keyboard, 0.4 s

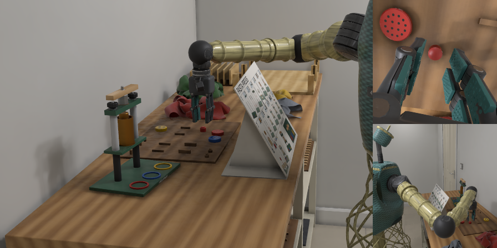R 38 580 2122, 0 100 0, -92 0 38, 35. Base. Camera 643, -1 27 96, 100 4 0

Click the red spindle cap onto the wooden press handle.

> d1 f3 w1
